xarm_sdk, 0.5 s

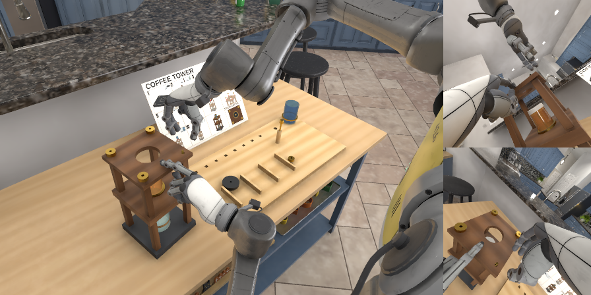R 608 -8 349, 0 0 -100, 100 7 0, 38, tips 14 24 134, 26 78 136, 6 77 136, -11 43 71. L 568 89 251, 87 6 -49, -49 -5 -87, 0, tips 27 -85 102, 31 -119 131, 5 -44 70, -11 -40 63. Base. Camera 186 463 836, 42 -64 -65, -83 -56 2
right.set_servo_cartesian([607.8, -7.6, 349.4, 179.9, -0.3, 93.8])
right.set_gripper_position(311)
right.move_thumb(14.1, 23.6, 134.4)
right.move_index(25.9, 77.9, 135.7)
right.move_middle(6.4, 77.5, 135.9)
right.move_ring(-10.6, 43.5, 71.0)
left.set_servo_cartesian([568.3, 89.3, 250.6, -119.2, -0.7, -85.9])
left.set_gripper_position(0)
left.move_thumb(27.2, -85.2, 102.2)
left.move_index(30.8, -118.6, 130.9)
left.move_middle(5.4, -43.6, 69.9)
left.move_ring(-10.8, -40.3, 63.3)
base.move(0.0, 0.0, 0.0)

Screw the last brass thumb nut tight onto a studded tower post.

right.set_servo_cartesian([591.3, -126.8, 296.3, 180.4, -0.1, 85.9])
right.move_thumb(14.2, 23.4, 134.4)
right.move_index(26.3, 77.4, 135.1)
right.move_middle(6.3, 77.4, 135.9)
right.move_ring(-10.6, 43.3, 71.1)
left.set_servo_cartesian([568.6, 88.7, 244.8, -120.2, -0.1, -85.9])
left.move_thumb(27.5, -85.2, 101.9)
left.move_index(29.4, -97.2, 135.7)
left.move_middle(5.5, -43.4, 68.8)
left.move_ring(-10.8, -40.3, 63.7)
base.move(-0.1, 0.1, 0.0)
